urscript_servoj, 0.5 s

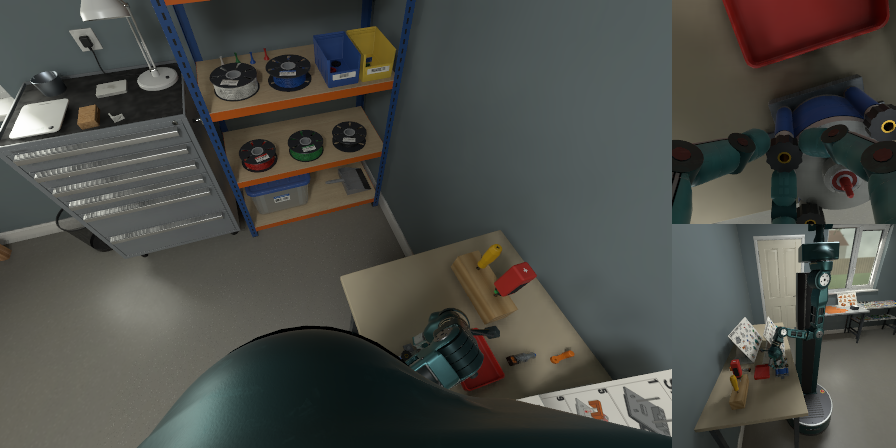R joints 72 -7 118 18 -75 152, 207 -286 97, 0 0 -100, -72 69 0, 24, tips 0 -20 152, 18 10 153, -17 10 153. Torso joints 828. Base. Camera 99 -17 861, 55 -13 -82, -23 -97 0
servoj([1.2572, -0.1282, 2.0557, 0.3207, -1.3036, 2.6605])
rq_move(214)
set_thumb([0.000, -0.020, 0.152])
set_index([0.018, 0.010, 0.153])
set_middle([-0.017, 0.010, 0.153])
set_torso([0.828])
set_base([0.000, 0.000, 0.0000])

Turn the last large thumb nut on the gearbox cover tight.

servoj([1.2572, -0.1292, 2.0547, 0.3210, -1.3025, 2.6603])
rq_move(143)
set_thumb([0.000, -0.043, 0.152])
set_index([0.038, 0.022, 0.153])
set_middle([-0.037, 0.021, 0.152])
set_base([0.000, 0.000, 0.0003])
